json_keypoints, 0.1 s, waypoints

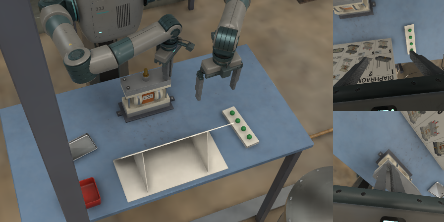R 484 102 1084, 1 0 -100, 60 -80 0, 12. L 700 196 1191, 0 0 -100, 0 100 0, 128. Base. Camera 1532 -394 2420, -53 26 -81, 39 92 3
{"right": {"points": [483.7, 101.9, 1204.1, 474.9, 114.6, 1084.0, 493.9, 88.9, 1084.2]}, "left": {"points": [700.6, 196.3, 1310.8, 700.3, 270.2, 1190.8, 700.5, 122.2, 1190.9]}, "base": [0.0, 0.0, 0.000]}

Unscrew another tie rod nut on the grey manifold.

{"right": {"points": [483.4, 102.7, 1202.6, 472.6, 110.1, 1082.6, 494.0, 95.3, 1082.6]}, "left": {"points": [700.9, 195.6, 1310.8, 700.7, 269.6, 1190.8, 700.9, 121.6, 1190.8]}, "base": [0.1, 0.2, 0.000]}
